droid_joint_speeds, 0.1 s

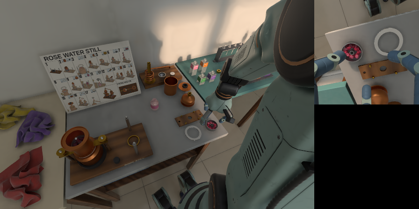R joints 44 -2 134 13 41 -90, 214 -213 107, 1 1 -100, 81 59 2, 79, tips 0 -47 147, 41 24 147, -41 24 147. Torso joints 184. Base. Camera 42 171 627, 53 -33 -78, -52 -85 0

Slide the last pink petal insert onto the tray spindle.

[0.22, 0.48, -0.02, 0.18, -0.40, -0.35, 0.44, 0.000, 0.000, 0.000, 0.000, 0.000, 0.000, 0.000, 0.000, 0.000, 0.000, 0.000, 0.000, 0.00]
